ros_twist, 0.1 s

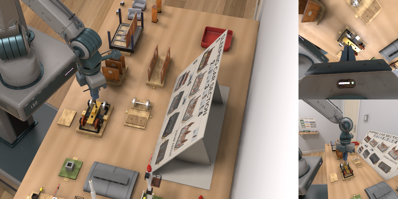R 439 -15 109, 0 0 -100, 90 -44 0, 2. Camera 1103 -671 1190, -36 52 -77, 83 55 -1

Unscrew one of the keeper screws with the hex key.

twist: {linear: {x: 0.002, y: -0.005, z: -0.010}, angular: {x: 0.00, y: 0.00, z: 0.00}}
gripper: {position: 0.000}
